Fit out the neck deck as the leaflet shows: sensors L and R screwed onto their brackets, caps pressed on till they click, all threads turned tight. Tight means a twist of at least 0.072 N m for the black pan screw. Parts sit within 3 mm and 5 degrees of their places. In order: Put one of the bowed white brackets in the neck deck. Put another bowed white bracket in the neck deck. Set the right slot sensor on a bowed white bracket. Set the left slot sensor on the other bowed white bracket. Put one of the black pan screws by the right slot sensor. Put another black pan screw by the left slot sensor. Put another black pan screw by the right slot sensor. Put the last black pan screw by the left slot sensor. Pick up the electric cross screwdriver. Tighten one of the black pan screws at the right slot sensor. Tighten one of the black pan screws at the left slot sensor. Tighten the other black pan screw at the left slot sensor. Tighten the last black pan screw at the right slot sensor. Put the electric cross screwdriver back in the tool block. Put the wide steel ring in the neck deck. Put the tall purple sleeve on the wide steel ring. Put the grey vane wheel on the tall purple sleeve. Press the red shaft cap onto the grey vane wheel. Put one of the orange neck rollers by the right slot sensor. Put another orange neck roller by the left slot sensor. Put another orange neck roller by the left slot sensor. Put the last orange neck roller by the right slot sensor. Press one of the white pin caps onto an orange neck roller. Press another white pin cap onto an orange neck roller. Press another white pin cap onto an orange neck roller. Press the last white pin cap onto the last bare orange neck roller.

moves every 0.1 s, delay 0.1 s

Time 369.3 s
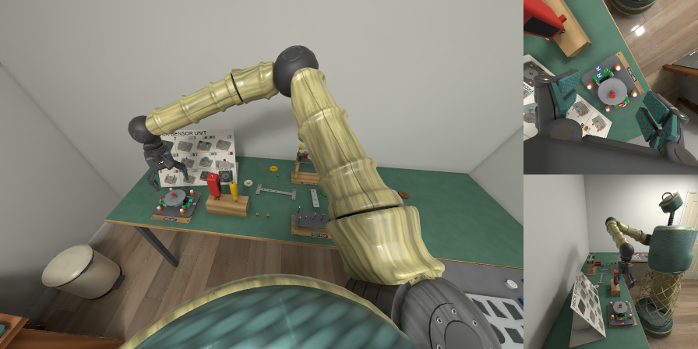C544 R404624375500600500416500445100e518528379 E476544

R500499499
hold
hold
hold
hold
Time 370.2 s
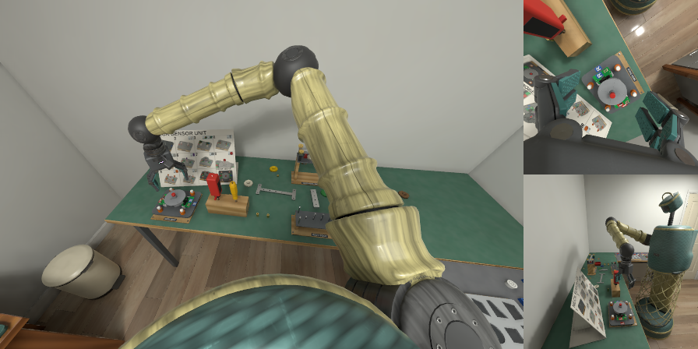C544 R404624375500600500416500445100e518528379 E476544

hold
hold
hold
hold
hold
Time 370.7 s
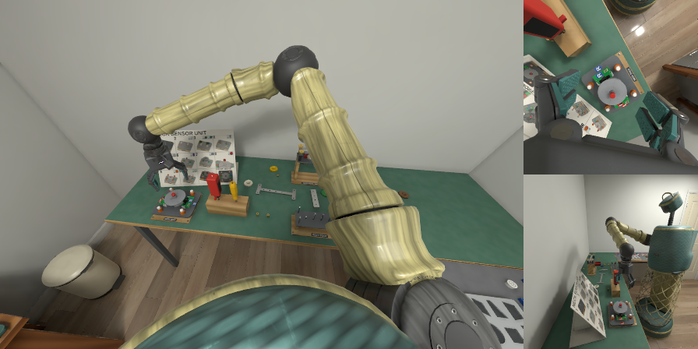C544 R404624375500600500416500445100e518528379 E476544

done
